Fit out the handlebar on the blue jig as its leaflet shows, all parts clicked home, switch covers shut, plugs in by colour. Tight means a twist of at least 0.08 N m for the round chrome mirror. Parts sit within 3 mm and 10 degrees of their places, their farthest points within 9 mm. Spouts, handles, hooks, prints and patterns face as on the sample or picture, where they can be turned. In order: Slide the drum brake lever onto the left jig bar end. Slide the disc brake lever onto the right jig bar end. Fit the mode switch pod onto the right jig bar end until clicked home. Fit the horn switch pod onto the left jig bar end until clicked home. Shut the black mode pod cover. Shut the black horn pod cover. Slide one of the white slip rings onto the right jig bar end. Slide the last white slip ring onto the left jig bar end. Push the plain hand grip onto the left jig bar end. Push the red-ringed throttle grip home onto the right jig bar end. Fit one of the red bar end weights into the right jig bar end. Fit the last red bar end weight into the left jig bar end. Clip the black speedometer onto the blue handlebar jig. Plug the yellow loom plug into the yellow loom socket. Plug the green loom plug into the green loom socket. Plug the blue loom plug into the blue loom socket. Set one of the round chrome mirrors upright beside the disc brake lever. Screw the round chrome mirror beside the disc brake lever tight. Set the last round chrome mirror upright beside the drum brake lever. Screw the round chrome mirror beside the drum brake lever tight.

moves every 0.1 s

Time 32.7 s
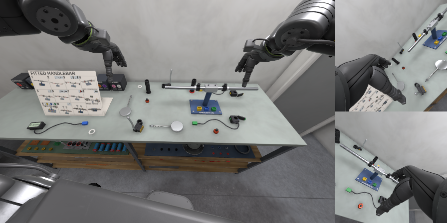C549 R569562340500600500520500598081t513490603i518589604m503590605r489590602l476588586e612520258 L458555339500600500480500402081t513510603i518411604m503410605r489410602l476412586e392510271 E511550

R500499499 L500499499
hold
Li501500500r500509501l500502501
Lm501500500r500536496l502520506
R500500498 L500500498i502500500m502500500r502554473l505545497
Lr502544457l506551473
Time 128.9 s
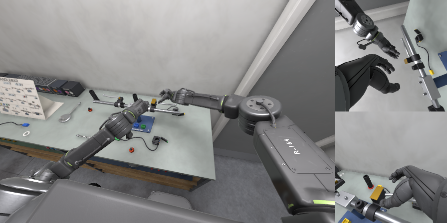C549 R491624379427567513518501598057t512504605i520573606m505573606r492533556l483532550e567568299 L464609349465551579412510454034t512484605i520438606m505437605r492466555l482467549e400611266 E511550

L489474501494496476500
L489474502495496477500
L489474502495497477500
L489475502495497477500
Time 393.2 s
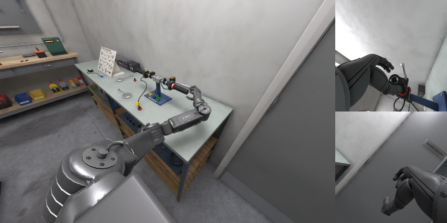C539 R628581257531577556538436567032t512509591i513569591m505536562r492534555l482532550e595545145 L539599412446529579454568443046t513490605i520432606m505432606r492466555l482467550e483603330 E543540

Lt500490500i500510500m500511500
Lt500489500i500512500m500513500
Lt500489500i500506500m500506500
Lt500495500i500506500m500505500
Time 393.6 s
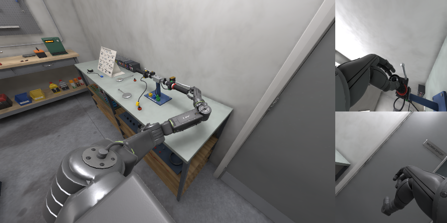C539 R628581257531577556538436567032t512509591i513569591m505536562r492534555l482532550e595545145 L539599412446529579454568443022t513478605i520443606m505444606r492466555l482467550e483603330 E543540

Li500502499m500502499
Lt500496499i500505499m500505499
Lt500498500i500501500m500502500
Lt500499500m500502500
Lm500502499
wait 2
L496500502m500503499
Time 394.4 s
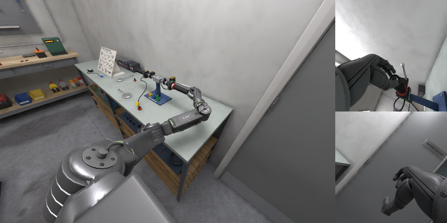C539 R628581257531577556538436567032t512509591i513569591m505536562r492534555l482532550e595545145 L539599412446529579454568443017t513475605i520446606m505445606r492466555l482467550e483603330 E543540

L493500504e499502499
L491500506e499504498
L490500507e499504497
L489501508e499504498
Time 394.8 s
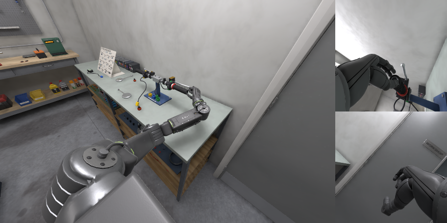C539 R628582257531577556538436567032t512509591i513569591m505536562r492534555l482532550e595545145 L538599413446529579453568444016t513475605i520446606m505447604r492466555l482467550e482604330 E543540

L488501509e500503498
hold
Lm500502501
hold
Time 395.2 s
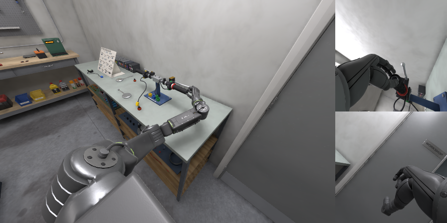C539 R627581258531577556538436567032t512509591i513569591m505536562r492534555l482532550e595545146 L537598414446529579454568443015t514474604i520446606m506446605r492466555l482467550e482605330 E543540

Lt498502500
Lm500503500
hold
Lt497502501
Lm499503500
L490502507
L487502509t496503501
L485502512
L483503513m500503500
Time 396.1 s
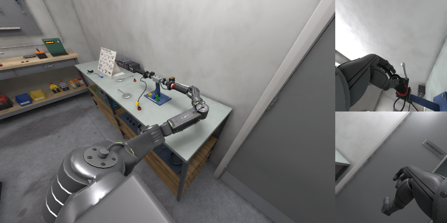C539 R627582258531577556538436567032t512509591i513569591m505536562r492534555l482532550e594545146 L536598415446530579454568443016t514474604i520446606m505446605r492466555l482467550e482605330 E543540

L482503515t495503501
L481504516
L481504517t493503501
Lt492503500m499504499
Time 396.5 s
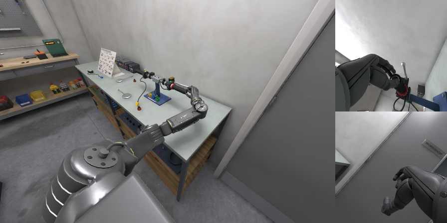C539 R627582258531577556539436566032t512509591i513569591m505536562r492534555l482532550e594546147 L535598416446530579454568443016t516475604i520446606m505446606r492466555l482467550e481605331 E543540

hold
Lt491503501
Lt493503501i500502500m500504499
Lt497495499i500505499m500506498r500500499l500500499
Lt498488497i499508498m500508497r500500497l500500498
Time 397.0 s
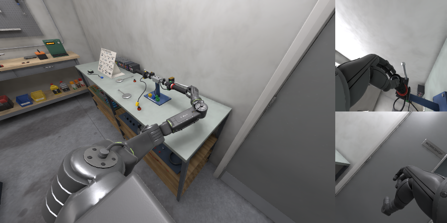C539 R627582258531577556538436566032t512509591i513569591m505536562r492534555l482532550e594546148 L535598416446531579454568443015t516475603i520448605m505446606r492466555l482467550e481605332 E543540

Lt498485496i499508497m500510496l501500498
L483504515t498485496l501500498
L489504509r500500498l501499498
L496504503r500500498e505504495
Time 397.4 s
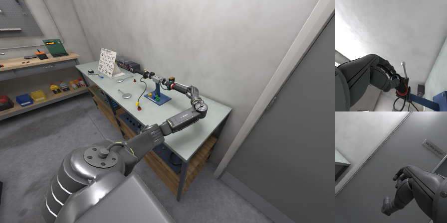C539 R627582258531577556538436567032t512509591i513569591m505536562r492534555l482532550e594546147 L535598416446530579454568443014t517474603i520450604m505446606r492466552l483467547e481605331 E543540

L503504496e511508490
L509503488r500500498l500500498e516511485
L518500478t498488497i499505498m500510496r500500498e521513480
L526497468t497503502i500498501m500503499r500500502l500501502e526514475
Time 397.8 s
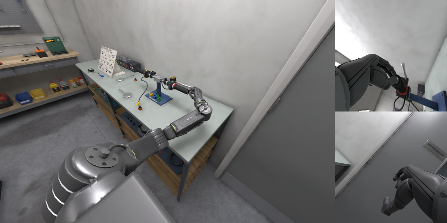C540 R628581257532577555538436567032t512509591i513569591m505536562r492534555l482532550e596545144 L541599409446530579454568443000t514464601i519453603m505451604r492466550l482467545e488608324 E543540

L527494465t498510503m500501499e525511478
L520493473t499510503i501494502
L510496485i500498500r500500502
Lt500501500l500500502
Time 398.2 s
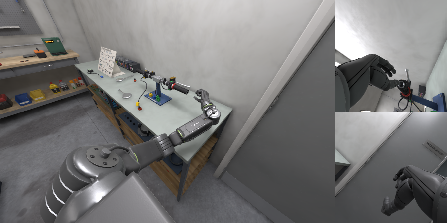C539 R628581257531577556538436567032t512509591i513569591m505536562r492534555l482532550e595545145 L547597402446529579454568443016t513475605i520447605m505447605r492467553l482467548e493611319 E543540

Lr500500502
hold
hold
Li500499500r500500501
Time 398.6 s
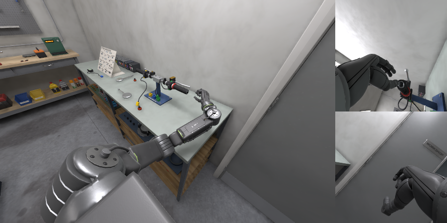C539 R628581257531577556538436567032t512509591i513569591m505536562r492534555l482532550e595545145 L547597401446529579454568443016t513475604i520446605m505447605r492466555l482467550e493611319 E543540

Lt500505501i500493501m500504497
Lt499517502i498481502m499514485
Lt500525501i496472500m499518469
Lt501527499i495476498m500510465
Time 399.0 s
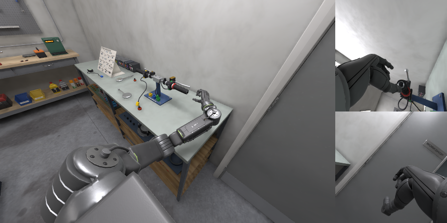C539 R628581257531577556538436567032t512509591i513569591m505536562r492534555l482532550e595545145 L547597401446529579454568443038t512494606i517423607m504464581r492467555l482467550e494611319 E543540

Lt501519497i495484497m501501476
Lt500512497i496492497m501499488
hold
hold
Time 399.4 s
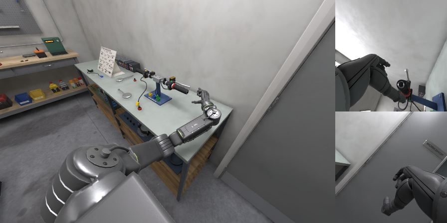C539 R628581257531577556538436567032t512509591i513569591m505536562r492534555l482532550e595545145 L547597401446529579454568443058t513509603i513414605m505463563r492467555l482467550e493611319 E543540

L482505497498502502500t500496501i500502501e486513493
L465509495497504505500t500488501i500507500e467524489
L447514492496507507500t500484501i500511500
L438516491496508509500t500486501i500511500
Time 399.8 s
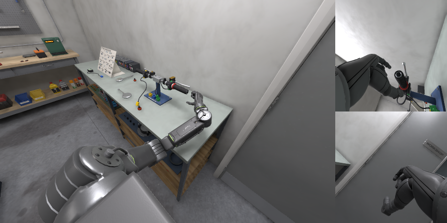C539 R628581257531577556538436567032t512509591i513569591m505536562r492534555l482532550e595545145 L536600400448529580447563443040t513497604i513424605m505464563r492467555l482467550e484617316 E543540

L434517489495509510500t500494500i500504500
L433518489495508510500
L433518489495508510500t500495500i500505500m500500499
L433518489495508510500t500499500i500501500
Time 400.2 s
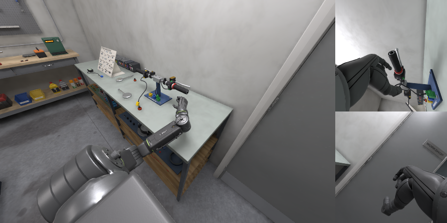C539 R628581257531577556538436567032t512509591i513569591m505536562r492534555l482532550e596545145 L515607397454528584435553446032t513491605i513429606m505464562r492467555l482467550e459623312 E543540

L433518490494509511500t500498500i500502500
L432518491494509511500t500501500
L433520495494509511500i500501500e420466487
L434521500493510512500e425458488
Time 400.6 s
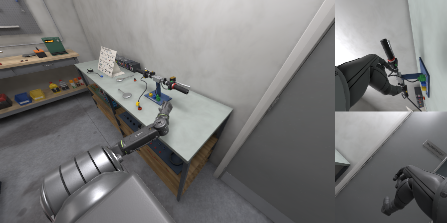C539 R628581257531577556538436567032t512509591i513569591m505536562r492534555l482532550e596545145 L492613395459528587423541451032t513491605i513429606m505464562r492467555l482467550e431617308 E543540

L436523508493511513500e434452490
L438524514492512514500
L440525520492512514500
L442526524491513515500
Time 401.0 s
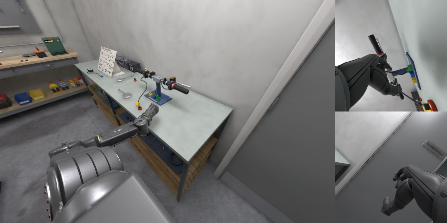C539 R628581257531577556538436567032t512509591i513569591m505536562r492534555l482532550e596546145 L472622401468530590411523460032t513491605i513430606m505464562r492467555l482467550e411601305 E543540

L443527527491513515500
L445526527491512515500
L452522524493511513500
L462517519494508510500
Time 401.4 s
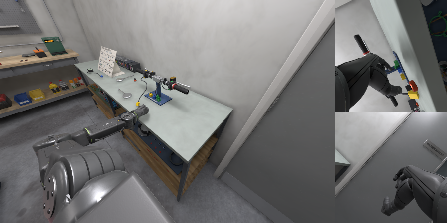C539 R628581257531577556538436567032t512509591i513569591m505536562r492534555l482532550e596546145 L455630410475533591404505472032t513491605i513430606m505464562r492467555l482467550e405591305 E543540

L476511511496505506500
hold
hold
L499500499500500501500
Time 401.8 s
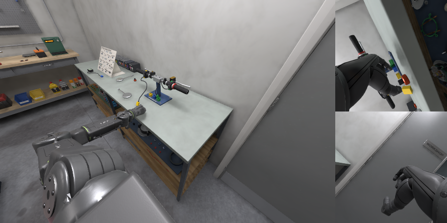C539 R628581257531577556538436567032t512509591i513569591m505536562r492534555l482532550e596546145 L451632412477535591403500475032t513491605i513430606m505464562r492467555l482467550e405590306 E543540

hold
hold
L497505507
L495510514
L494514519
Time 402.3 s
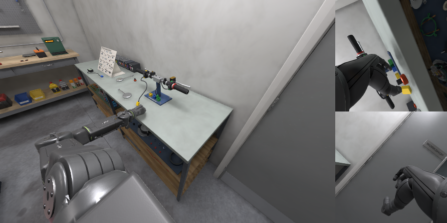C539 R628581257531577556538436567032t512509591i513569591m505536562r492534555l482532550e596546145 L450634414477534591403500475032t513491605i513430606m505464562r492467555l482467550e406591307 E543540

L494514519
L494512518
L495510516
L497506511
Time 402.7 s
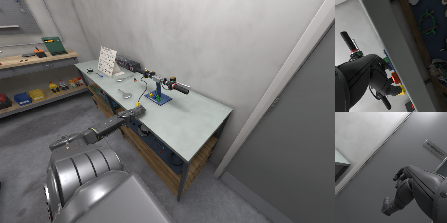C539 R628581257531577555538436567032t512509591i513569591m505536562r492534555l482532550e596546145 L449639420477534591403500475032t513491605i513430606m505464562r492467555l482467550e412597310 E543540

hold
hold
Lt500498500i500502500
Lt500496500i500504500
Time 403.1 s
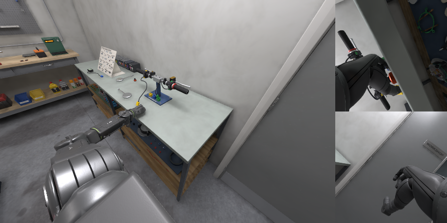C539 R628581257531577556538436567032t512509591i513569591m505536562r492534555l482532550e596546145 L448639422477534591403500475031t513491605i513431606m505464562r492467555l482467550e413598311 E543540

Lt500496500i500504500
Lt500496500i500505500
Lt500496500i500505500
Lt500496500i500506500
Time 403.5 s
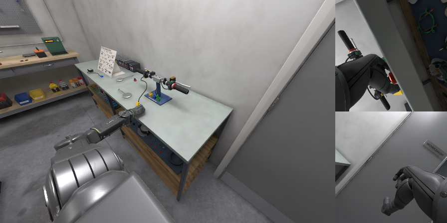C539 R628581257531577556538436567032t512509591i513569591m505536562r492534555l482532550e596546145 L448639422477534591403500475023t513486605i513437606m505464562r492467555l482467550e413598311 E543540

Lt500496500i500506500
Lt500496500i500506500m500500501
Lt500495500i500506500
Lt500495500
Lt500491498i501510497m500500499r500500499
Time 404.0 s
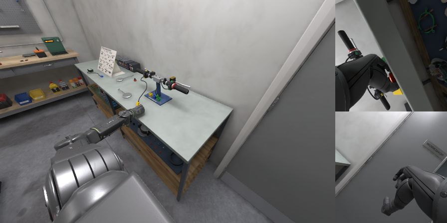C539 R628581257532577556538436567032t512509591i513569591m505536562r492534555l482532550e596546145 L448639422477534591403500475017t513482605i512442606m505464563r492467555l482467550e413598311 E543540

Lt501481495i503520493m500500497r500500498l500500498
Lt502473490i504527488r500500497l501500498
Li504525490m500500497
Lt503472490i503526489m500500497r500500498l501500498
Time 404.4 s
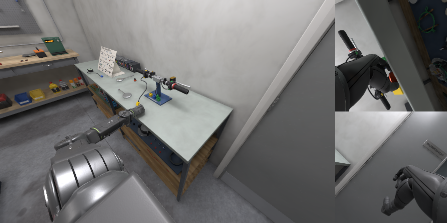C539 R628581257531577556538436567032t512509591i513569591m505536562r492534555l482532550e596546145 L448639422477534591403500475014t511480604i517444606m505464560r492467553l483467548e413598311 E543540

Lt505474491i500527489r500500498
L499501499t507474491m500500497r500500498l500500498
hold
Li503526489m500500497r500500498l500500498
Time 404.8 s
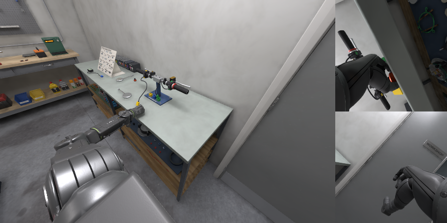C539 R628581257531577556538436567032t512509591i513569591m505536562r492534555l482532550e596546145 L448639422477534591403500475014t513481604i514444605m505464556r492467551l483467546e413598311 E543540

L499495499
L499486499
L499478499m500499499r499499498l500499499
L500474499
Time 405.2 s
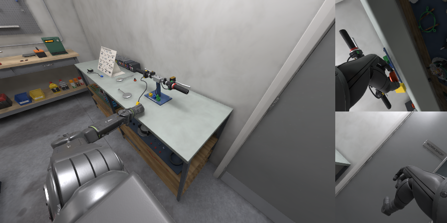C539 R628581257531577556538436567032t512509591i513569591m505536562r492534555l482532550e596546145 L448636422477534591403500475014t513481604i515444606m505463554r492467549l482467544e411595311 E543540

L500478499
hold
hold
hold
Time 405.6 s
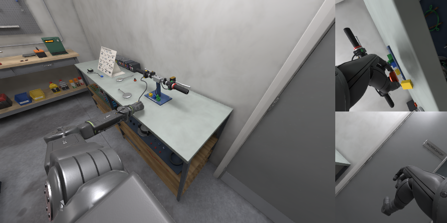C539 R628581257532577556538436567032t512509591i513569591m505536562r492534555l482532550e596546145 L448631422477534591403500475015t513481604i515444606m505463553r491466548l482466544e409589313 E543540

hold
L511493496498502495500t505473491m500499499r500499499l500499499
L524487493495504489500
L536482490493505484500
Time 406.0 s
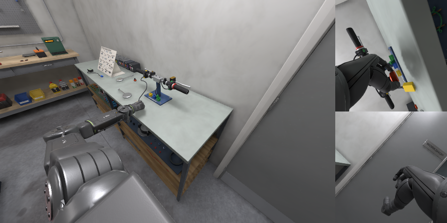C539 R628581257532577556538436567032t512509591i513569591m505536562r492534555l482532550e596546145 L451629421480537591403504477015t515481605i515444606m505462553r491465547l482466543e409588313 E543540

L543479488492506481500
L545478487491507479500
L546477488491508478500t502473490r500499500
L546477488491508478500
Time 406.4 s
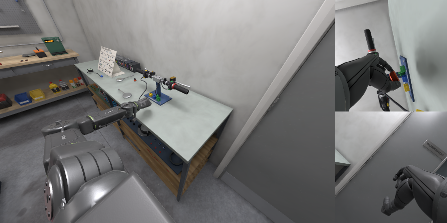C539 R628581257531577556538436567032t512509591i513569591m505536562r492534555l482532550e596546145 L466623417496549587405524482015t516481605i515444606m505462552r492465547l482465543e408584315 E543540

L546477488491508478500
L546478488491507479500
L546478488491507479500
L546478488491508479500
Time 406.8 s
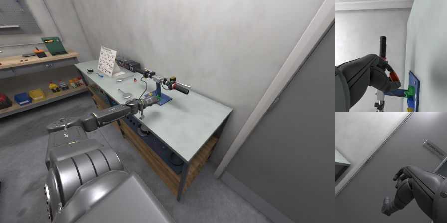C539 R628581257532577556538436567032t512509591i513569591m505536562r492534555l482532550e596546145 L483616413516557581412545486015t516481604i515444606m505462552r492464547l482465543e411584318 E543540

L546478488491508478500
L546478488491508478500
L546479488491508478500
L546479488491508479500
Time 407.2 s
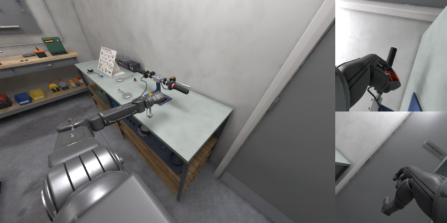C539 R628581257532577555538436567032t512509591i513569591m505536562r492534555l482532550e596545145 L499609409537559572424564487015t516481604i515444606m505462552r492464547l482465543e415587321 E543540

L546479488490507478500
L546479488491507478500
L546479488491507478500
L546479488491508478500
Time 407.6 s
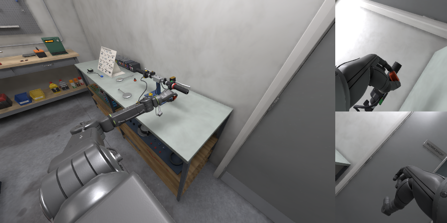C539 R628581257532577555538436567032t512509591i513569591m505536562r492534555l482532550e596545145 L515603405557555561441579484015t516481604i515444606m505462552r492464547l482465543e423594324 E543540

L546480488491508479500
L545481490491508479500
L544484493491507479500
L540490500491507478500
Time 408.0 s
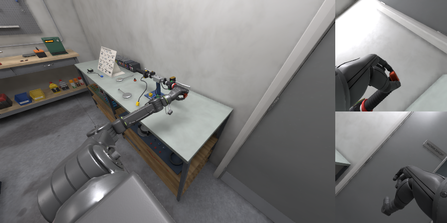C539 R628581257532577555538436567032t512509591i513569591m505536562r492534555l482532550e596545145 L531596401574545550460589479015t516481604i515444606m505462552r492464547l482465543e434601326 E543540

L534497508491507479500e550524503
L523507518493506482500e547517504
L511514523495504487500
L503513518497502493500
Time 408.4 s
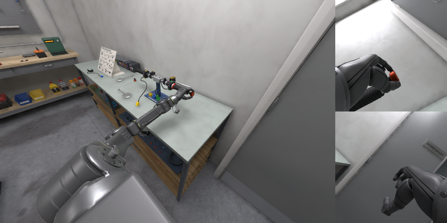C539 R628581257531577556538436567032t512509591i513569591m505536562r492534555l482532550e596545145 L541597406586532540478594473015t516481604i515444606m505462552r492464547l482465543e449607328 E543540

L499507510
hold
hold
hold
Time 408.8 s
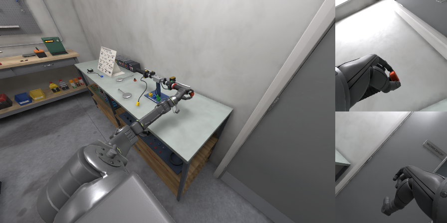C539 R628581257532577556538436567032t512509591i513569591m505536562r492534555l482532550e596545145 L541599408587530539480594471015t516481604i515444606m505462552r492464547l482465543e452607328 E543540

hold
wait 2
L498499500
hold
hold
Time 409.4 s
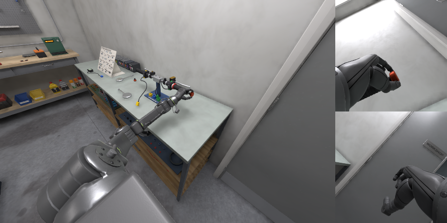C539 R628581257531577556538436567032t512509591i513569591m505536562r492534555l482532550e596545145 L541599408587530539480594471015t516481604i515444606m505462552r492464547l482465543e452607328 E543540

Lt501473491
hold
hold
L499499499501501501500
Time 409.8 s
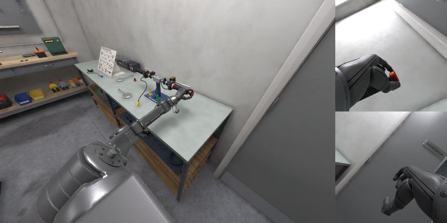C539 R628581257531577556538436567032t512509591i513569591m505536562r492534555l482532550e596545144 L541599408587530539480594471015t515481605i515444606m505462552r492464547l482465543e452607328 E543540

L499498499504503503500
L498498500505504504500
L496498502504503504500
L495498503
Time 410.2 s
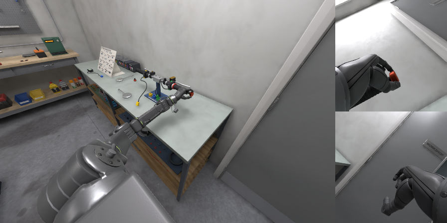C539 R628581257531577556538436567032t512509591i513569591m505536562r492534555l482532550e596545144 L540599409587532538475594477015t515481605i515444606m505462552r492464547l482465543e451605330 E543540

L493498504
L494498504
L494499504
L494499505
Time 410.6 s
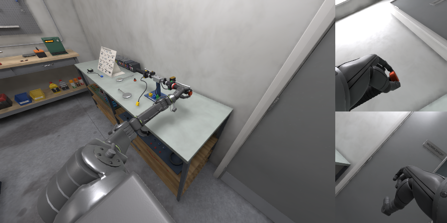C539 R628581257531577556538436567032t512509591i513569591m505536562r492534555l482532550e596545144 L538599411587533538475594477015t515481605i515444606m505462552r492464547l482465543e451603331 E543540

L494499505
L495499504
L496499502
hold
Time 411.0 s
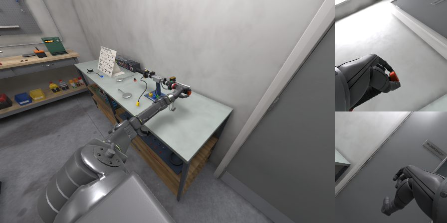C539 R628581257531577556538436567032t512509591i513569591m505536562r492534555l482532550e596545144 L537599412587533538475594477015t515481605i515444606m505462552r492464547l482465543e451602332 E543540

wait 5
L500499498
hold
hold
hold
Lt503470489i502529487
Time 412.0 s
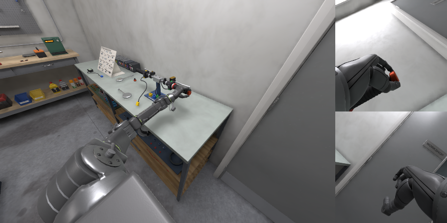C539 R628581257531577556538436567032t512509591i513569591m505536562r492534555l482532550e596545144 L537599412587533538475594477015t515481605i515444606m505462552r492464547l482465543e451602331 E543540

L498499501t505459479i506539476
L496499502t506457477i507541474
L495499503t505455475i508542473
L494499504t505457476
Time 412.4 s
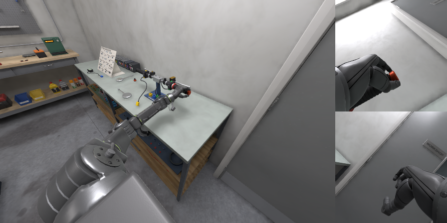C539 R628581257531577556538436567032t512509591i513569591m505536562r492534555l482532550e596545145 L537599413587533538474594477014t516479604i512443605m505462552r492464547l482465543e451602332 E543540

L493499504
L492499505
L492499506t502458477i510544472
L491499507
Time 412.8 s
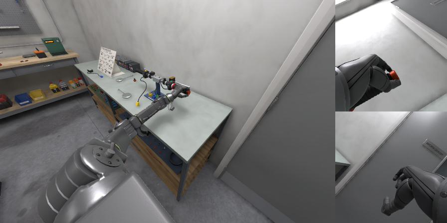C539 R628581257531577556538436567032t512509591i513569591m505536562r492534555l482532550e595545145 L536599414587533537474594477014t518479604i513443605m505462552r492464547l482465543e450601333 E543540

L489499508
L488499509
L487499510
L497500500500500499500
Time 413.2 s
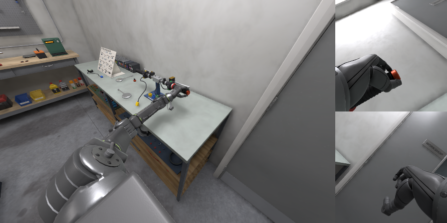C539 R627582258531577556538436567032t512509591i513569591m505536562r492534555l482532550e595545145 L534599415587533537474594478014t521479604i513443605m505462552r492464547l482465543e450601334 E543540

L498499499
hold
hold
hold
